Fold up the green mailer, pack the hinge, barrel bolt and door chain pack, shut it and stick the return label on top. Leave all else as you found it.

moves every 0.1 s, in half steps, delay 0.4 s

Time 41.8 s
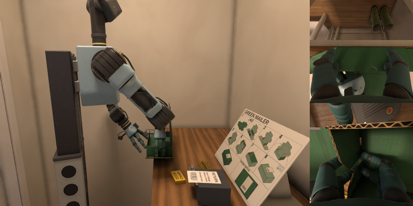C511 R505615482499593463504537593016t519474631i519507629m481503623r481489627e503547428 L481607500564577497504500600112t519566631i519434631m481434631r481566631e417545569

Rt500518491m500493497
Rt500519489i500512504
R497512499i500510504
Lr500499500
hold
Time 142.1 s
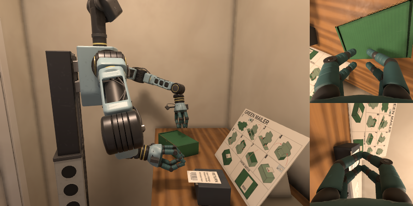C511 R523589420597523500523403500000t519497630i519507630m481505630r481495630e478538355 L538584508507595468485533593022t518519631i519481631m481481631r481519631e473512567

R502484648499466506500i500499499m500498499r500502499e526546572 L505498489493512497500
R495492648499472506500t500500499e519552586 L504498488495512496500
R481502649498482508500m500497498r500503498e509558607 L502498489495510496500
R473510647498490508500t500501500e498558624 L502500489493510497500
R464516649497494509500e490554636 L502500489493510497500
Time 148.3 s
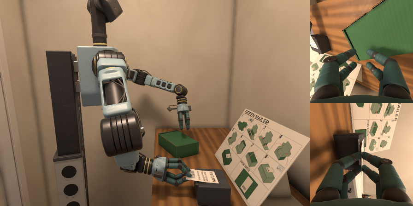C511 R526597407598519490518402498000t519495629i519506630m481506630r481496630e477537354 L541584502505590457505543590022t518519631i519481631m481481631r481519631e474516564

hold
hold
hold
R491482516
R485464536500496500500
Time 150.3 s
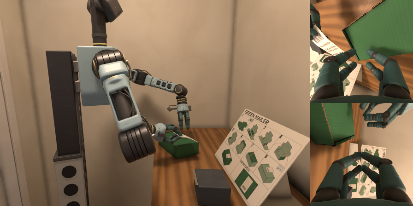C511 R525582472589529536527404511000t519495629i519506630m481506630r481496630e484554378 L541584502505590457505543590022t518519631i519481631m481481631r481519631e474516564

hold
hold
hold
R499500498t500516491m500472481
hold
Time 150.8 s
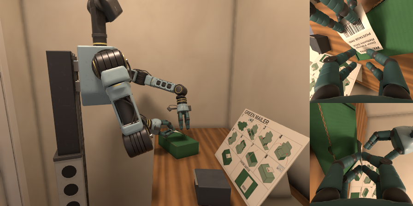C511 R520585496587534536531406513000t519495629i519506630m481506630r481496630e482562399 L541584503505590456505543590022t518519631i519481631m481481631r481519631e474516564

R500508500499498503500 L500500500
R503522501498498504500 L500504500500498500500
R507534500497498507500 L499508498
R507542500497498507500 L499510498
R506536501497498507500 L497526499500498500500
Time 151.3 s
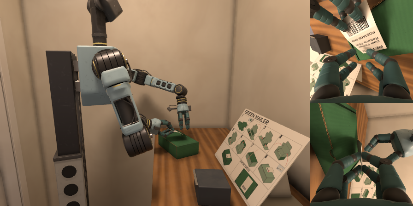C511 R520586497586535537532406514000t519495629i519506630m481506630r481496630e482562401 L541584502505590456505543590022t518519631i519481631m481481631r481519631e474516564

L497552499
L497562499
L499550498
L499534498
L499524498
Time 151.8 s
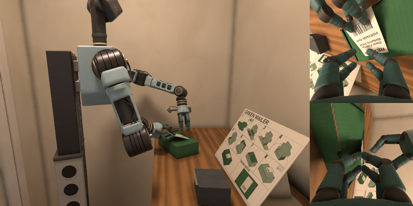C511 R521593497584539537536408516000t519495629i519506630m481506630r481496630e482562401 L541589503505590456504543590022t518519631i519481631m481481631r481519631e474518563

L497516499
L497512499
Lt500504501
hold
Lt500506502r500503501
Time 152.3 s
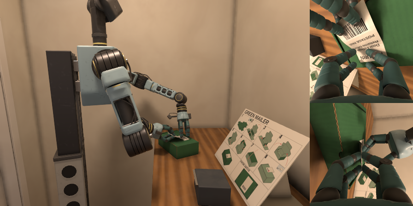C511 R521593497584539537536408516000t519495629i519506630m481506630r481496630e482562401 L541596503505590456504543590019t519516630i519481631m481481631r481518631e475522561

Lt500507502r500504501
Rt500512494i500479488m500478487r500522487
Rt500504498i500492496m500492496r500508496 Lt500508503r500505502
Rt500499500i500501500m500501500r500499500 Lt500509503
Rt500497500i500503500m500503500r500497500 Lt500509503r500505502
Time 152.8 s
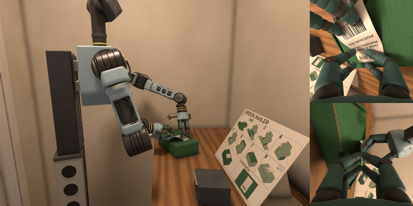C511 R521593497584539537536408516000t519495629i519506630m481506630r481496630e482562401 L541597503505590457504543590018t519515630i519481631m481481631r481517630e475522561

Rt500495500i500505500m500505500r500495500 Lt500510503r500505502
Rt500486501i500514500m500513500r500485500 Lt500510503r500505502
Rt500484501i500511501m500511501r500483500
Rt500485501r500483500 Lt500511503r500505502
Rt500489500r500488499
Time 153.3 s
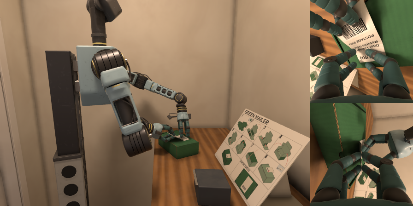C511 R521593497584539537536408516000t519492630i519509630m481509630r481493631e482562401 L541596503505590457504543590019t519516630i519481631m481481631r481518631e475522561

Rt500494500 Lt500511503r500505501
Rt500504499i500493498m500492498r500506498 Lt500512503r500506501
Rt500515497i500482493m500481493r500520495
Rt500523493i500472487m500471486r500530489
Rt500514496i500482492m500482491r500521493 Lt500513503
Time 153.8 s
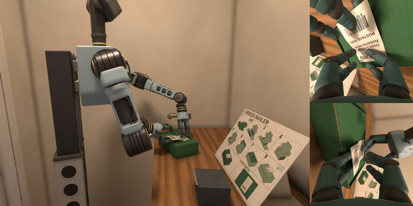C511 R521593497584539538536408516030t519473630i519519631m481519631r481475630e482562401 L541596502505590457504543590020t519517631i519481631m481481631r481518631e475522561

Rt500507498i500491497m500492497r500512496
R492498496t500503500i500499501m500497500r500507499 Lt500514503
R488498493t500501501i500501502m500499501r500504500
R483496492t500498501i500503502m500501501r500500501 Lt500514503
R476494489t500497501i500505502m500503501r500497501
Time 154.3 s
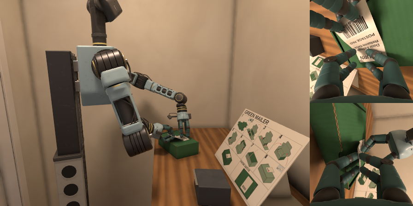C511 R522593497584539537536408516000t519488627i519502625m481503625r481490627e482562401 L541596502505590457504543590020t519517631i519481631m481481631r481519631e475522561

R471494485t500497500i500506502m500505502 Lt500515503
R463492484t500501500i500504502m500504502r500501499 L497510499501500497500
R450490478t500502500i500503502m500503502r500502499 Lt499516503
R436486473i500502502m500502502e483502478
R446488476t500502500m500502502
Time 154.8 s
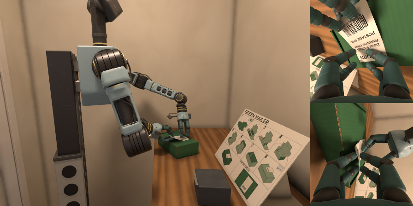C511 R519593496584539537536408516006t519483630i519506628m481505628r481485631e481562400 L541596502505590456504543590020t519517631i519481631m481481631r481519631e475522561

Rt500502499i500502501m500502501r500502499 Lt498517504r500501501
Rt500501499 Lt498518504r500497499
Lt498518504r500496499
hold
Rm500501500
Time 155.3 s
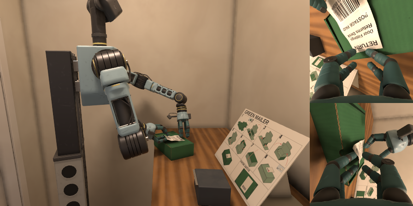C511 R511591492584539538536408516010t518483631i519509630m481509630r481484632e478563397 L541596502505590457503543590020t519517630i519481631m481481631r481523632e475522561

hold
Lt499518503r500499500
R503502501i500501500
hold
hold
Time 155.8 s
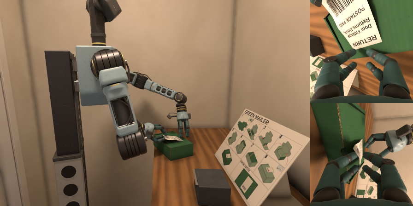C511 R510591492584539537536408516010t518484631i519511630m481511630r481485631e478563397 L541596502505590457504543590021t518518631i519481631m481481631r481520631e475522561

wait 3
Lt500519503
hold
hold
L499494503e500490507
Rt500503500i500496499m500496499r500504499 L498478501
Rt500506498i500491497m500491497r500509497 L490468499
Rt500509497i500487494m500487494r500513495 L478468493499502498500t500510501
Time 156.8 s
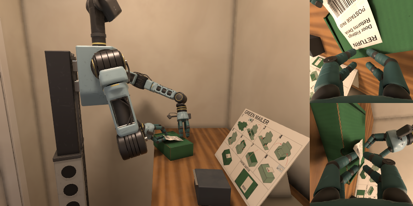C511 R510591492584539537536408516011t518484631i519511630m481511630r481485631e478563397 L541596502505590457504543590021t519519631i519481631m481481631r481519631e475522561

L470468487t500496500
Rt500506498i500491496m500491496 L466470484t500486498
L466472484500502500500t500485497
Rt500504499i500493498m500491496r500508497 L468474485500504500500t500489497
L478482488
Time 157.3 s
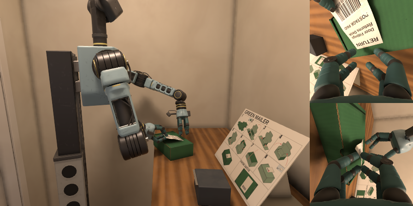C511 R511591492584539537536408516000t519490629i519504628m481505628r481491629e478563397 L539590501505590457504543590038t518535634i519481631m481481631r481519631e474518564

Lt500498500
Ri500494497
hold
hold
hold
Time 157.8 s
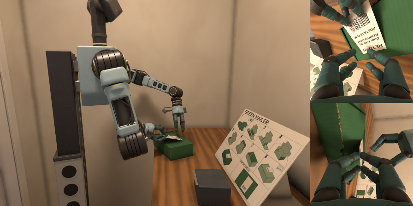C511 R510591492584539537536408516000t519490629i519503628m481504628r481492629e478563397 L533586499505590457506543590022t518520631i519481631m481481631r481519631e471516567

hold
R496498498
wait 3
R500498500499500503500 L499506498
R505494504497502507500 L499512498500498500500
R506492506497502509500i500493496r500507497 L498516501
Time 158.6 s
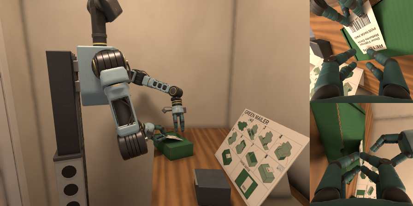C511 R510591492584539537536408516000t519490629i519503628m481504628r481492629e478563397 L533586499505590456506543590022t518520631i519481631m481481631r481519631e472516567

R509492506495504511500 L498516501
R510498508494504513500 L498516501
R513502508494504513500 L499514498
R510504508495502511500 L499510498
Rm500491496
hold
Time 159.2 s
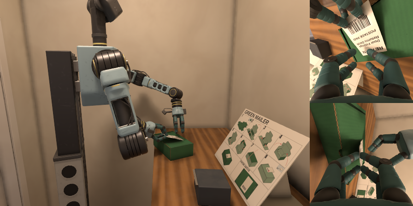C511 R511590493582545535541411518000t519490629i519503628m481504628r481492629e478563399 L533588499505590456505543590022t518520631i519481631m481481631r481519631e471518567

hold
R500500500 L497514499
R503500501 L499528498
L499532498
L500526500
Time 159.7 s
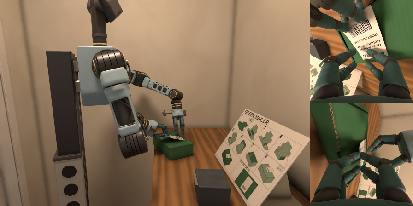C511 R513591494580550533546414520000t519490629i519503628m481504628r481491629e478563400 L533590499505590456505543590022t518520631i519481631m481481631r481519631e472518566

L497522499e504502495
L497518499e504502495
L496514498
L498512497
Lr500503501
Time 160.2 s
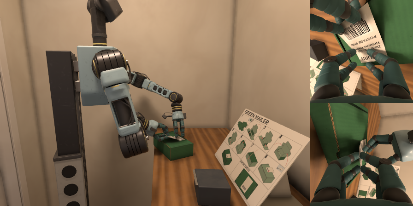C511 R514591494580550533546414520000t519490629i519503628m481504629r481491629e478563401 L533595499505590456505543590022t518519631i519481631m481481631r481519631e472521565

Rm500491495 Lt500505502
Lr500505501
Lt500506502
Rt500502499i500497498m500496498r500503499 Lt500507502r500506501
R499498498t501500500i500501500m500500501r500501500 Lt500508503r500506502
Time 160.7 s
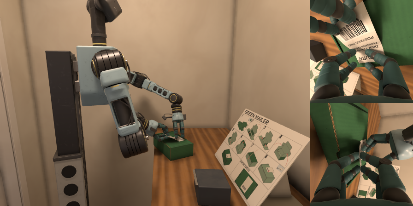C511 R514591494580550533546414520000t519490629i519503628m481504628r481491629e479563401 L533596500505590457505543590018t518516630i519481631m481481631r481516630e472520565

Rt500498500i500502500m500502500r500498500 Lr500506502
Rt500495500i500504500m500504500r500496500 Lt500508503r500506502
Rt500489500i500513501m500514500r500489500 Lt500509503
Rt500487501i500515502m500515502r500487501
Rt500487501i500513502m500513502r500487501 L498510497t500509503
Rt499490502i500508502r500489501 Lt500510503r500506502
Ri500505501m500504501
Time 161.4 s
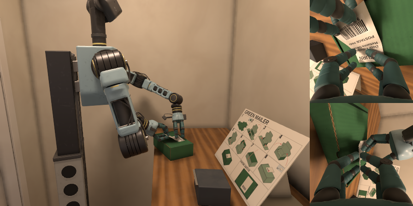C511 R513591494580550533546414520000t519488629i519505628m481505629r481489630e479563401 L533596499505590457505543590019t519517630i519481631m481481631r481518631e472520564

Rt500502500i500497500m500496500r500503500 Lt500510503
Rt500509498i500490497m500490497r500513497 Lt500510503
Rt500513497i500484495m500484495r500519495 Lt500511503
hold
Ri500493498m500493498r500508498 Lt500511503
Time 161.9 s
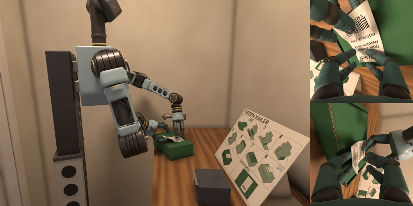C511 R513591494580550533546414520032t518472631i519520631m481520631r481473631e479563400 L533596499505590457505543590020t519517631i519481631m481481631r481519631e472520564

Rt500501501i500500501m500500501r500501501
R493498497t500499502i500504503m500503503r500498502 Lt500512503
R489500495t500498502m500504503r500497502
R483500492
R476500489t500501500 Lt500512503
